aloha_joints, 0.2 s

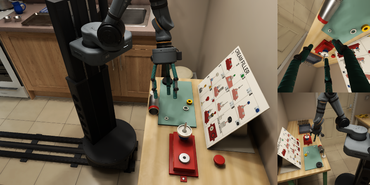R joints 10 -44 19 147 -88 35 77, 505 -3 1021, 37 -34 -86, -30 84 -46, 80. Torso joints 857. Base. Camera 863 -567 1615, -51 55 -66, 75 66 -2
[0.166, -0.767, 0.337, 2.560, -1.530, 0.608, 1.351, 0.63, 0.857, 0.000, 0.000, 0.000]

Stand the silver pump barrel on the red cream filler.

[0.241, -0.828, 0.308, 2.561, -1.223, 0.450, 1.016, 0.63, 0.856, 0.000, 0.000, 0.000]
